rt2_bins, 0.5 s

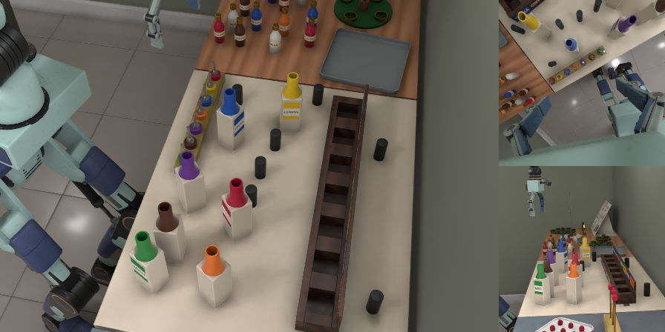R 306 256 1104, 0 0 -100, 0 -100 0, 138. Base. Camera 918 -601 1903, -29 56 -77, 89 45 0

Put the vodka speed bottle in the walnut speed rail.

0 128 128 128 128 128 128 0 212 103 169
